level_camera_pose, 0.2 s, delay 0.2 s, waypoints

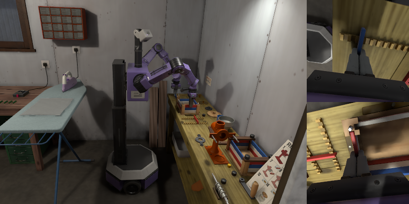R 347 674 1613, 0 100 0, -10 0 99, 6. L 260 732 2035, 0 100 0, 100 0 9, 6. Base. Camera 760, 1 38 93, 100 -4 0
R587668653500600500490500599006 L565683759500600500600500509006 B500500500

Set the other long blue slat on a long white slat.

R587669653500600500491500600024 L565681759500600500600500508000
